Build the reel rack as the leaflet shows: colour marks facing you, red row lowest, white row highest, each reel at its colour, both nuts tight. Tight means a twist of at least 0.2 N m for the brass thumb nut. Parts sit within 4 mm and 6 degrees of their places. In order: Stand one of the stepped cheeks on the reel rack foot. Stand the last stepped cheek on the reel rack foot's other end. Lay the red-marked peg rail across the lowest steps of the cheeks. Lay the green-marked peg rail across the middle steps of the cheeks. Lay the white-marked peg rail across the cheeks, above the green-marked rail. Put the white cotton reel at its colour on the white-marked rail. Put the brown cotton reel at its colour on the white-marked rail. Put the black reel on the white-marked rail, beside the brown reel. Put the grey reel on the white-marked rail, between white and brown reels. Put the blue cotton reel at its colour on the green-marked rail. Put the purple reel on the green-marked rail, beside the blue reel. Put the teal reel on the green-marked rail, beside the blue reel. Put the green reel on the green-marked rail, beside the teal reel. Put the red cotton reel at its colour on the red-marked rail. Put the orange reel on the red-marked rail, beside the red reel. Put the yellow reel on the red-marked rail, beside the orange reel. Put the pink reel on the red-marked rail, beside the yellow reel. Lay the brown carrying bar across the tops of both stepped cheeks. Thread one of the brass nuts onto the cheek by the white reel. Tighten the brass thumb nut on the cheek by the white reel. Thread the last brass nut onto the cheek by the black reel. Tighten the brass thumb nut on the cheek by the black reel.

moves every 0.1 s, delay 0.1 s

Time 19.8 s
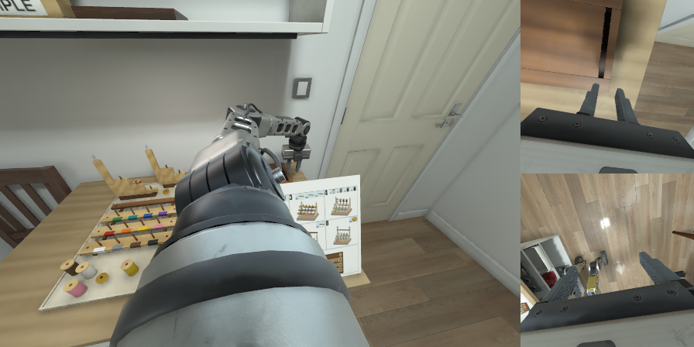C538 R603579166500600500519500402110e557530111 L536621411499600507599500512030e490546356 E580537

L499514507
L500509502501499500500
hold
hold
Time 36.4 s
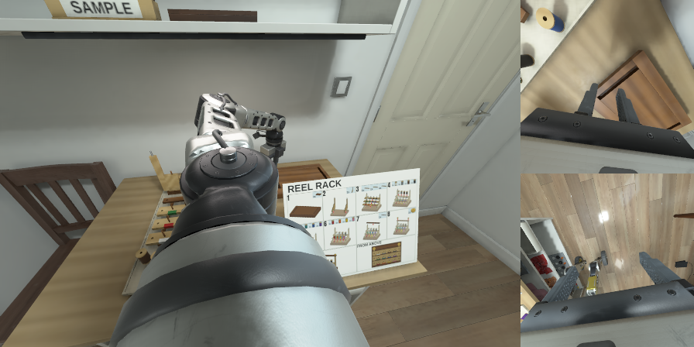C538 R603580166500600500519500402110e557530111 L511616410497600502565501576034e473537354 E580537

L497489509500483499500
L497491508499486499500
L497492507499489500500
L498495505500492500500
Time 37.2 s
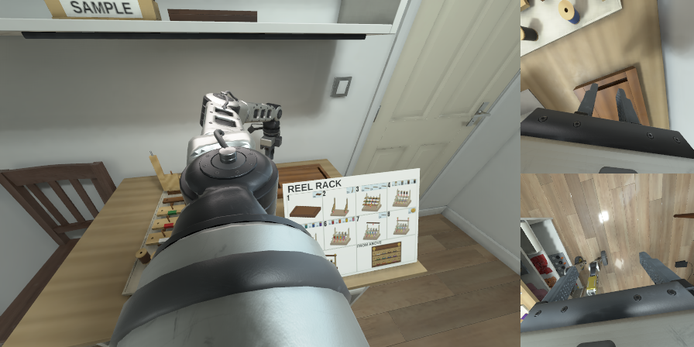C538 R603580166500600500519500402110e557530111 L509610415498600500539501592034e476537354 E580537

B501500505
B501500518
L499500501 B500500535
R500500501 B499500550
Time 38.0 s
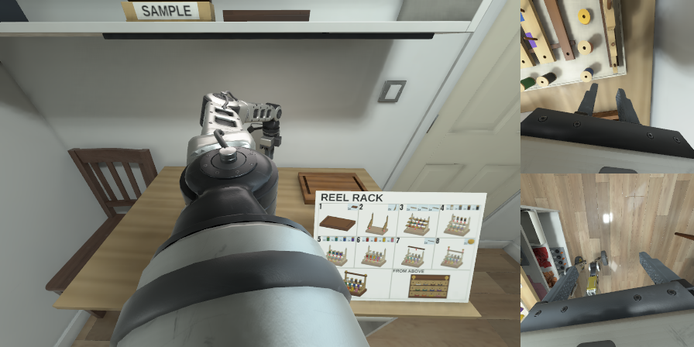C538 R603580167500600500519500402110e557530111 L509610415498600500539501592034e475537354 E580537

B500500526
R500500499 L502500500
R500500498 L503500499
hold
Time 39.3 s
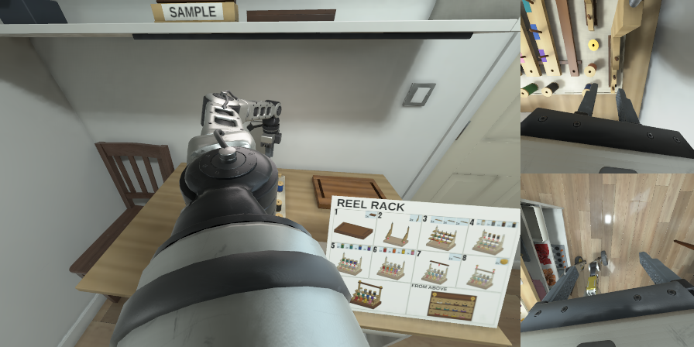C538 R603580166500600500519500402110e557530111 L509608417499600500530500596034e476537354 E580537

L497508508500486499500
L498510506500488499500
L498512505500492500500
L499511503500496500500
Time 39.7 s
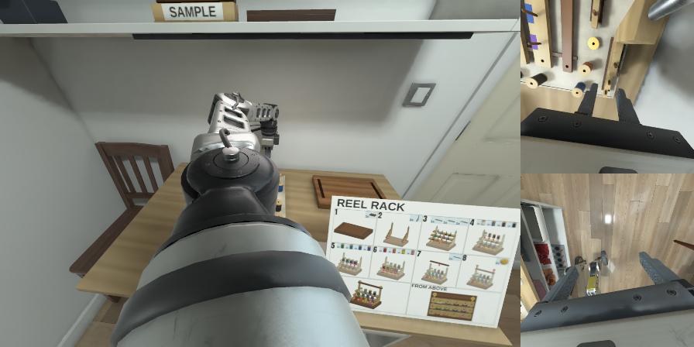C538 R603580166500600500519500402110e557530111 L508613420500600500510500600034e482538356 E580537

L500508501
L500504500
hold
hold
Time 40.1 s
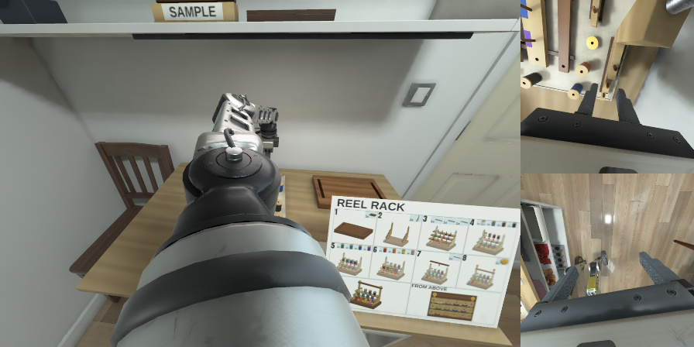C538 R603580166500600500519500402110e557530111 L508615420500600500509500600034e483538356 E580537

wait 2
L501512501
L502523501
L502527502501500500500
L500526501
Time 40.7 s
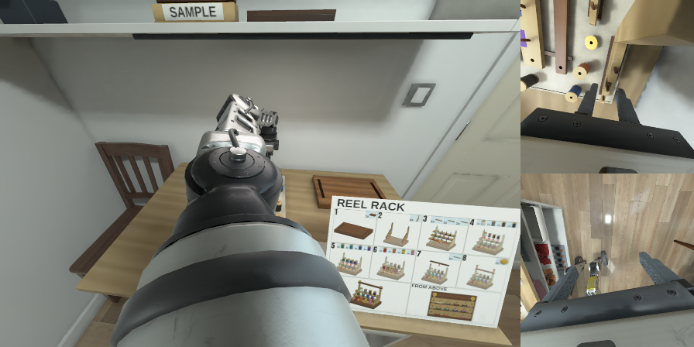C538 R603580166500600500519500402110e557530111 L508620420500600500509500600034e487539356 E580537

L500519500
L500512500
L500506501
hold
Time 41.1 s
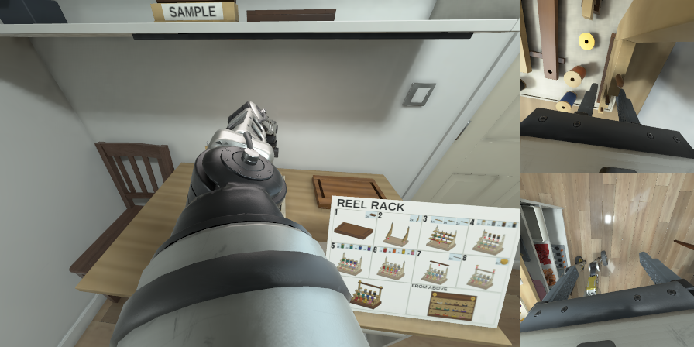C538 R603580166500600500519500402110e557530111 L508628420500600500509500600034e493544356 E580537

hold
L501500499500500500466
hold
hold
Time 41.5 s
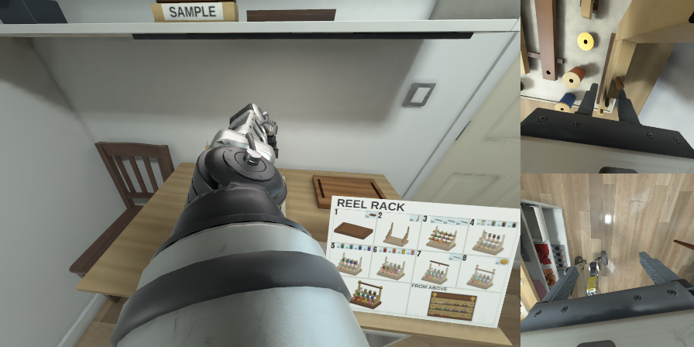C538 R603580166500600500519500402110e557530111 L508629421500600501509499600022e493544356 E580537

hold
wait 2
L499489500
L499479500
L500474500
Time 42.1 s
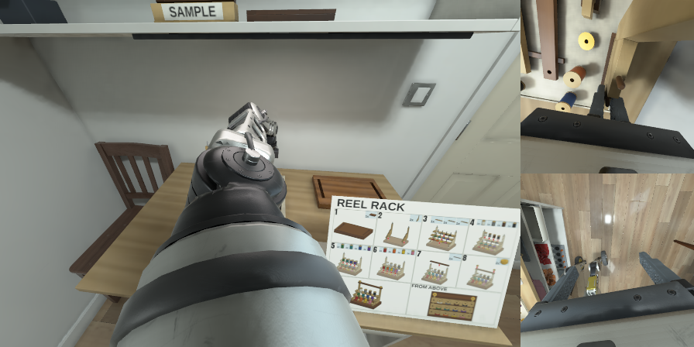C538 R603580166500600500519500402110e556530111 L508627420500600500509500600011e492543356 E580537

L500473500
L501474499500502500500
L503478498500504500500
L506487497500509500500
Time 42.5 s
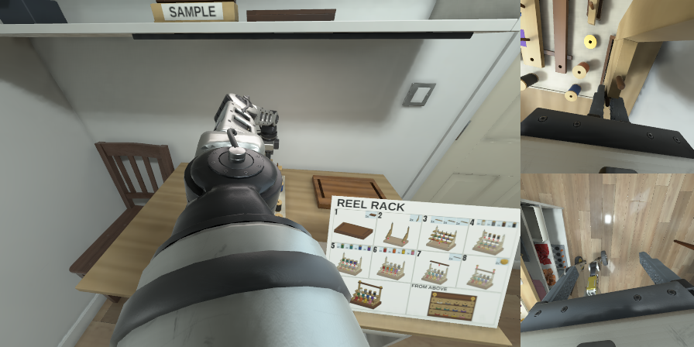C538 R603580166500600500519500402110e557530111 L508616420500600501510499600011e484538356 E580537

L509495496500514500500
L511499495500517500500
L512499494500518500500
L512499494500518500500
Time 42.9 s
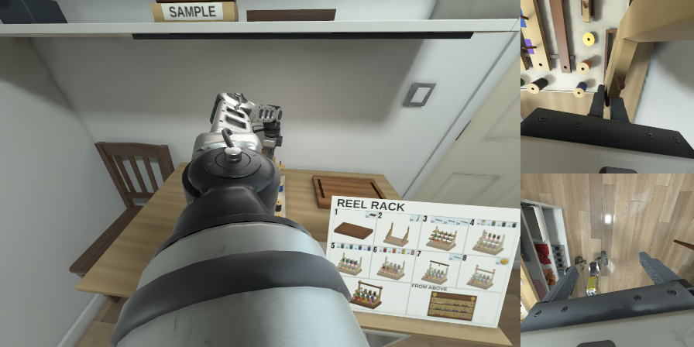C538 R603580166500600500519500402110e557530111 L512612418500600501532499595011e482537356 E580537

L512499494500518501500
L512500495500519501500
L513499495500519500500
L512499494500518500500
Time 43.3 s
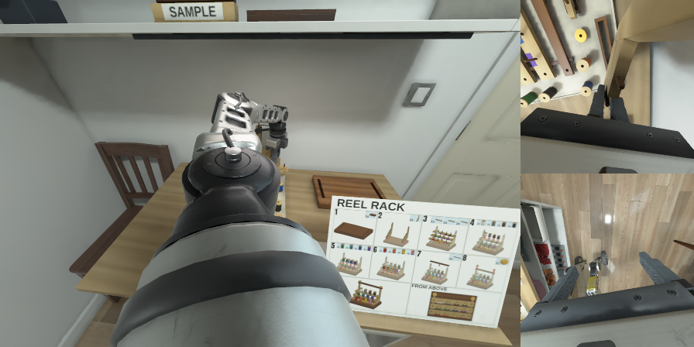C538 R603580166500600500519500402110e557530111 L517612416500600501554499584011e483537356 E580537

L511499494500518500500
L511499494500518500500
L511499494500517500500
L510499496500515500500
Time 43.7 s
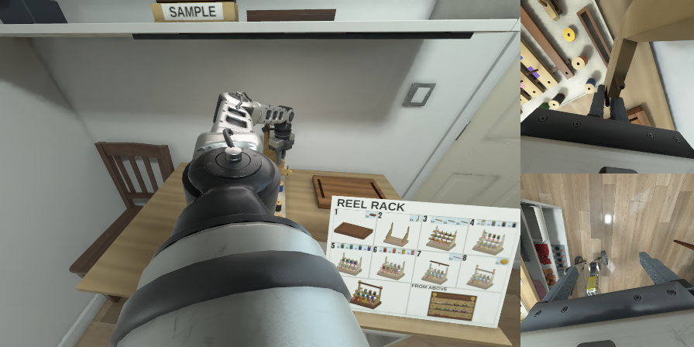C538 R603580166500600500519500402110e557530111 L523612414500600501577499563011e484537356 E580537

L508500497500512500500
L505500497500508501500
L503499498500505501500
hold
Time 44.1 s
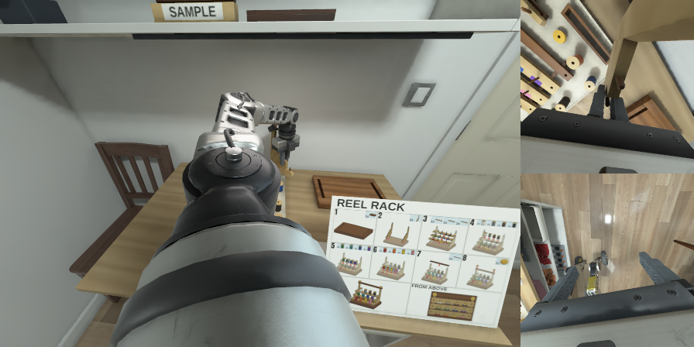C538 R603580166500600500519500402110e557530111 L526612412500600500587500550011e485537356 E580537

hold
hold
B500500495
L500500500 B500500482
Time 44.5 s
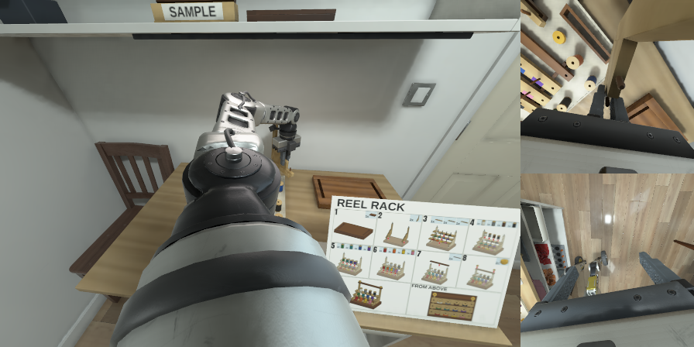C538 R603580166500600500519500402110e557530111 L526612412500600500587500549011e485537356 E580537

R500500499 L501500500 B500500464
B500500449
L502499499 B500500442
R500500499 B500500443
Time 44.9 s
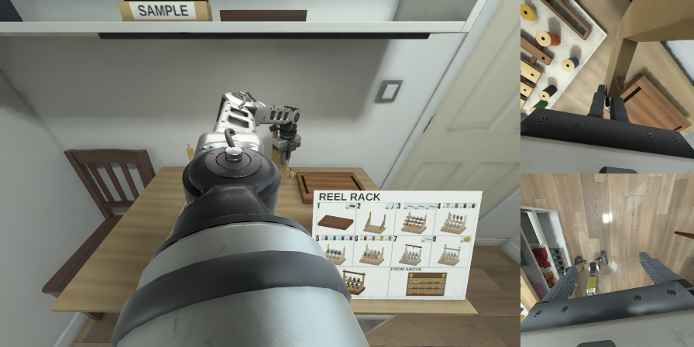C538 R602580166500600500519500402110e559530112 L526612412500600500587500549011e482537356 E580537

B500500452
B500500467
R500500501 L499500501 B501500485
R500500502 L498500501 B507500497
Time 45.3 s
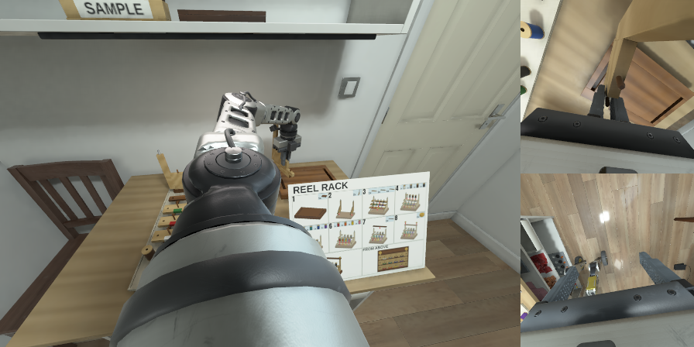C538 R603580166500600500519500402110e556530111 L527612412499600500587500549011e486537356 E580537

B518500500
B533500499
B546500498
B554500498
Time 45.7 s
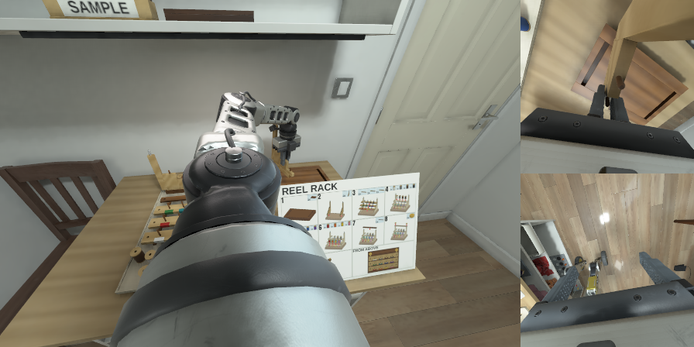C538 R603579166500600500519500402110e555530111 L527612412500600500587500549011e483537356 E580537

B559500497
B559500497
B556500497
B549500498
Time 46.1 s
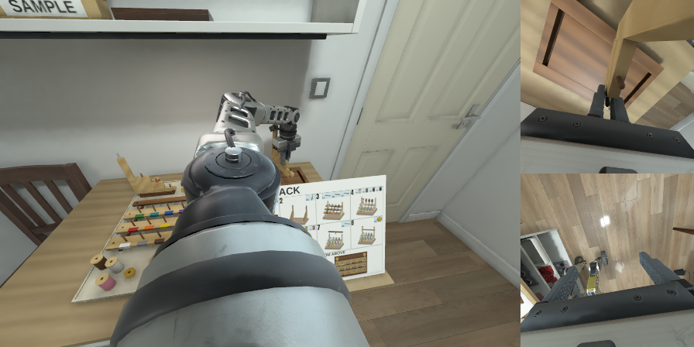C538 R602580166500600500519500402110e553530110 L526612412500600500587500549011e482537355 E580537

B539500498
B526500499
L498499500 B511500499
L498499500500500499500
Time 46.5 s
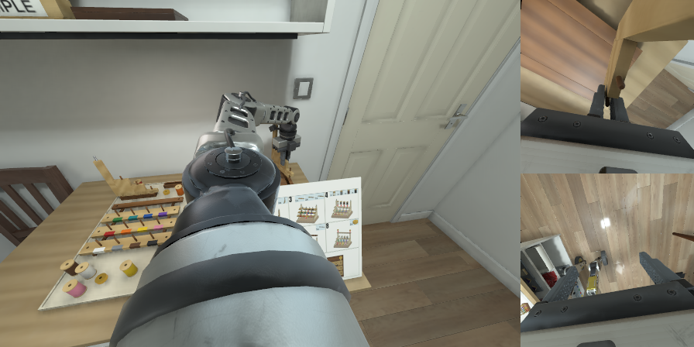C538 R602580166500600500519500402110e556530111 L526612412499600500587501549011e484537356 E580537

hold
hold
hold
hold
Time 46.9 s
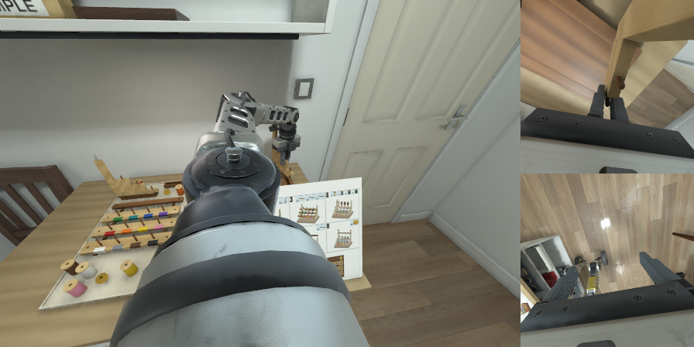C538 R603580166500600500519500402110e557530111 L526612412500600500587500549011e485537356 E580537

hold
L500494499500502500500
L501491498500505500500
L501498496500509500500
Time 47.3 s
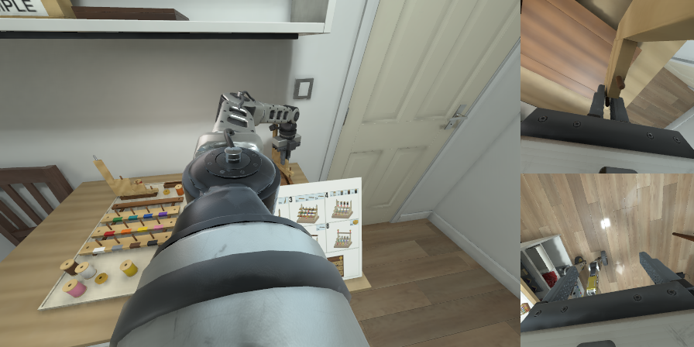C538 R603580166500600500519500402110e557530111 L526610412500600500588500547011e485537356 E580537

L501508494500513500500
L502513493500515500500
L502514494501514500500
L502514495500512500500
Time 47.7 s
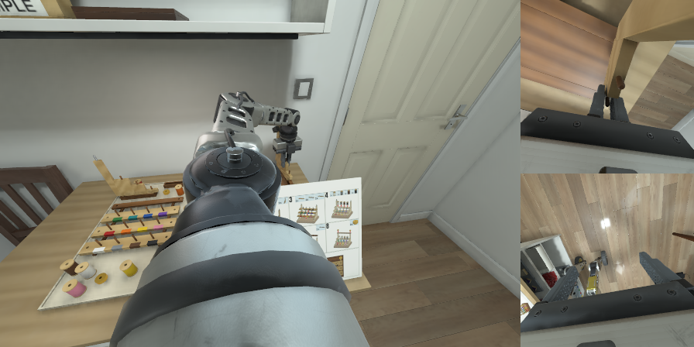C538 R603580166500600500519500402110e557530111 L527614409500600500596500529011e484537356 E580537

L501514496500509500500
L501512498
L500509499
hold
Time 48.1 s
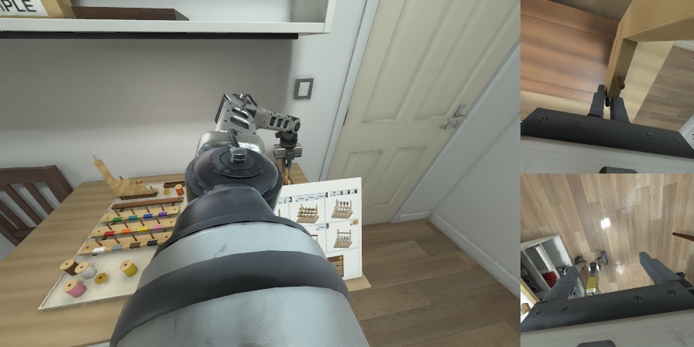C538 R603580166500600500519500402110e557530111 L528620408500600500598500519011e485538356 E580537

L500501500
L500500500
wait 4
L506501501501501501500
L511502501
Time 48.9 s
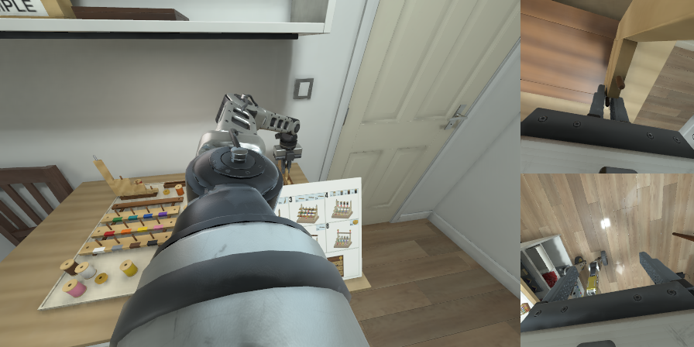C538 R603580166500600500519500402110e557530111 L528620408500600500598500519011e485538356 E580537

L511502501
L506501501
L503503500
L501505500
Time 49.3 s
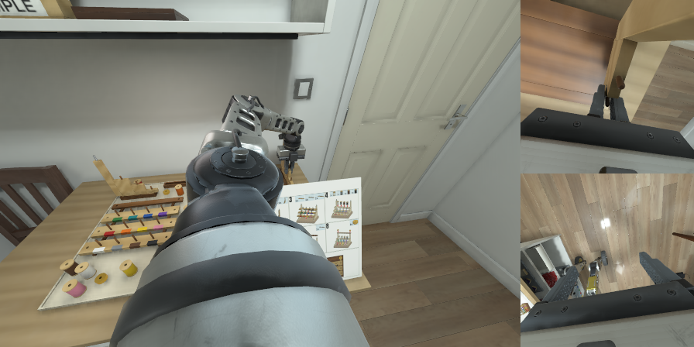C538 R603580166500600500519500402110e557530111 L531621409499600501598500518011e489539356 E580537

L500508501
L499510500
L500512500
L500512500
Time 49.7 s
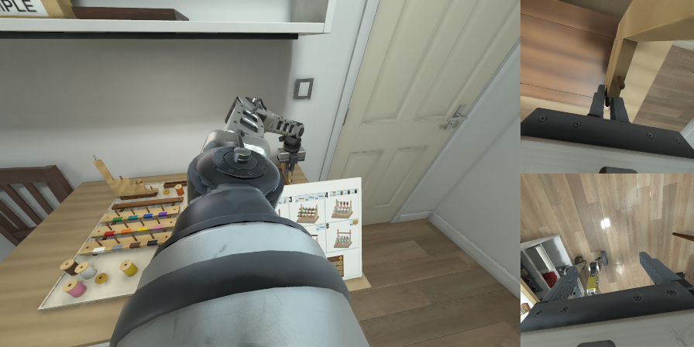C538 R603580166500600500519500402110e557530111 L531625409500600501598500518011e491540356 E580537

L500508500
hold
hold
L500501500500501500519
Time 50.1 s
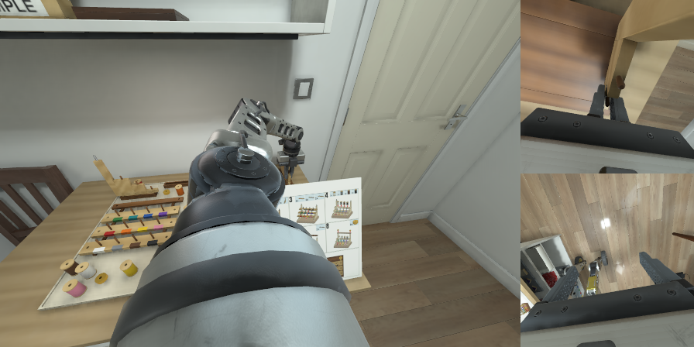C538 R603580166500600500519500402110e557530111 L532628409500600501598500518011e493541357 E580537

hold
hold
hold
L500492500500500500504
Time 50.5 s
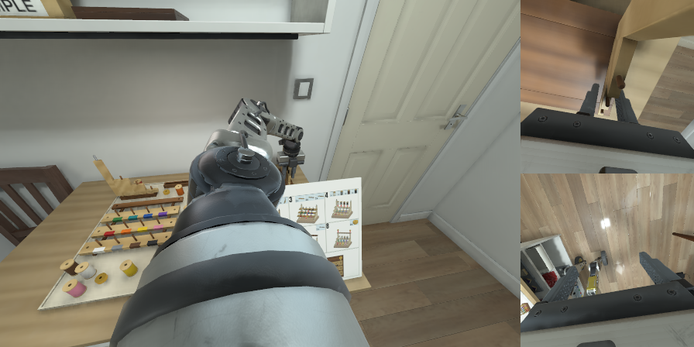C538 R603580166500600500519500402110e557530111 L532628409500600501598500517030e493541356 E580537

L500479500
L499465500500499500500
L498454500
L489457501500495500500
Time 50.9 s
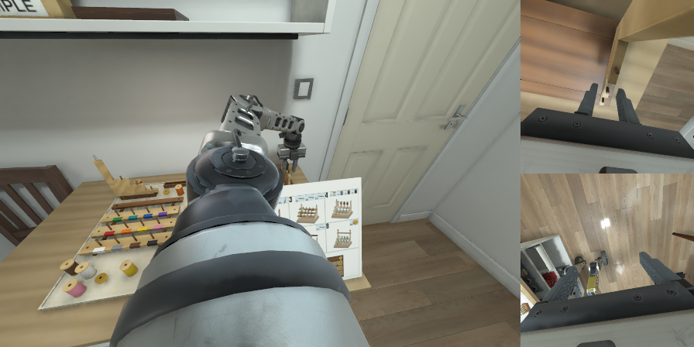C538 R603580166500600500519500402110e557530111 L531617409500600501598500518034e489539356 E580537

L474471501500487500500
L464486502500482500500
Re501500500 L461497502499481500500e472501493
L460502502499482500500
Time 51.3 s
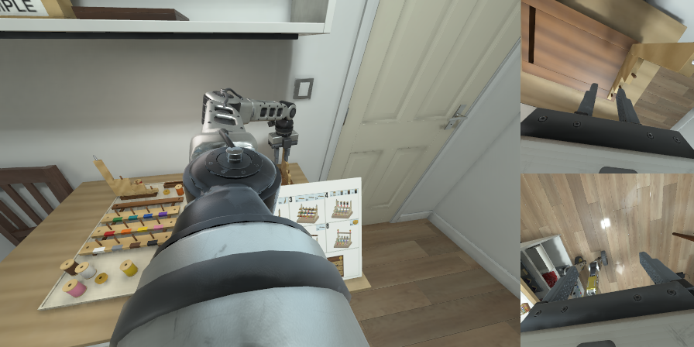C538 R603580166500600500519500402110e557530111 L520606409500600501593500537034e476536354 E580537

L461503502500482500500
L460503502500481501500
L461503501500481500500
L461503501500481500500
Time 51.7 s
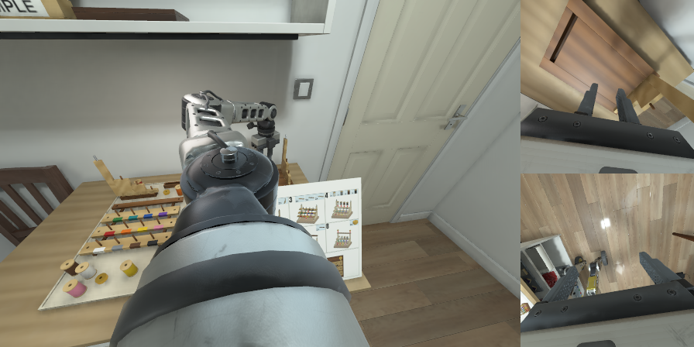C538 R603580166500600500519500402110e557530111 L502607410499600501579500562034e465536351 E580537

L461503502500481500500
L461503503500481500500
L462503502500482500500
L465502501500484500500
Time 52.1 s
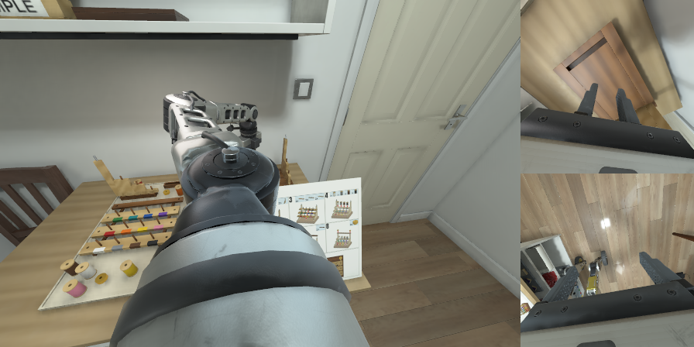C538 R603580166500600500519500402110e557530111 L485609410500600501558500582034e457536347 E580537

L471501501500486500500
L479501501500490500500
L487501501500494500500
L493501501500497500500
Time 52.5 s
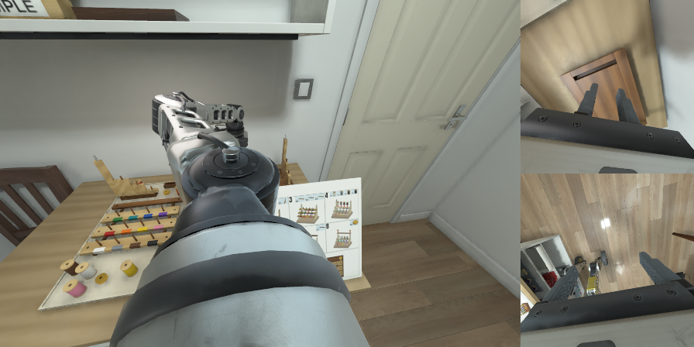C538 R603580166500600500519500402110e557530111 L473609410500600500541500591034e452536344 E580537

hold
hold
hold
B496500500
B485500500
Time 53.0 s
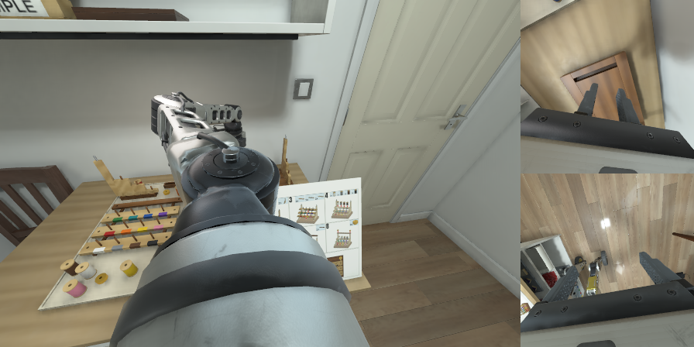C538 R603580166500600500519500402110e557530111 L473610410500600500540500592034e452536344 E580537

B469500501
B456500501
B447500501
B445500501
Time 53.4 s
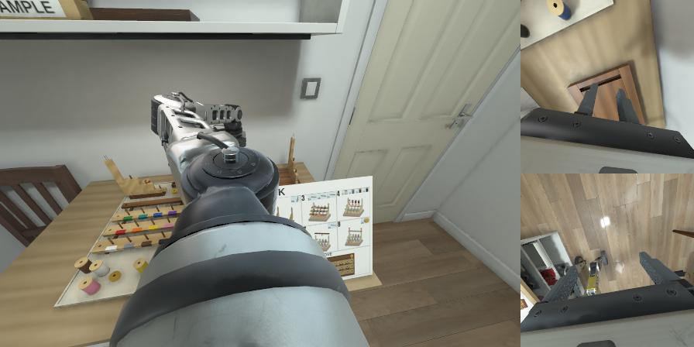C538 R603580167500600500519500402110e557530111 L473610410499600500540500592034e452536344 E580537

B448500501
B456500501
B468500500
B484500500
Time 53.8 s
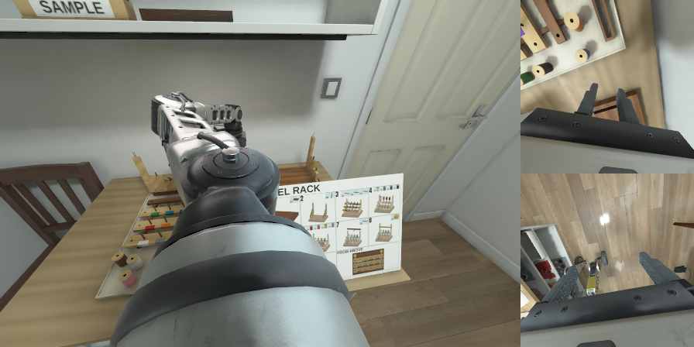C538 R603580166500600500519500402110e556530111 L473610410500600500540500592034e452536344 E580537

B497500506
B502500520
L500500500 B501500538
R499499501 L496500500500499500500 B500500552
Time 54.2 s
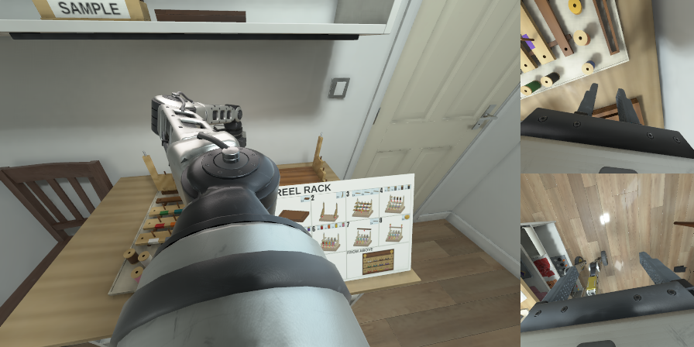C538 R602580166500600500519500402110e558530112 L473609410500600500540500591034e449536343 E580537

B499500560
R501500501 B499500559
B500500550
B500500535
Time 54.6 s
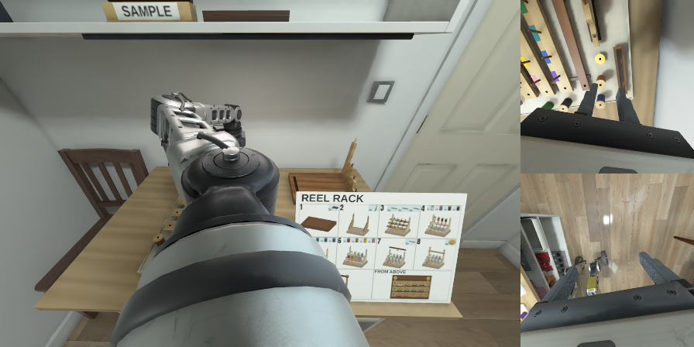C538 R603580167500600500519500402110e557530111 L472609410500600500540500592034e452536343 E580537

R500501499 L501500500 B500500517
L502500500
R499500499 Le500504499
L501500500
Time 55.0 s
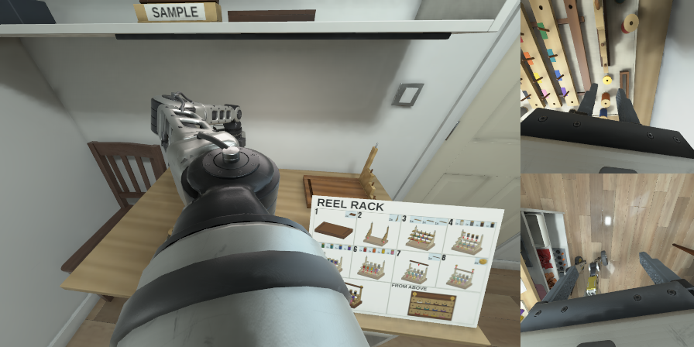C538 R603580167500600500519500402110e557530111 L473610410500600500540500592034e452536344 E580537

hold
hold
hold
L496494500500498500500
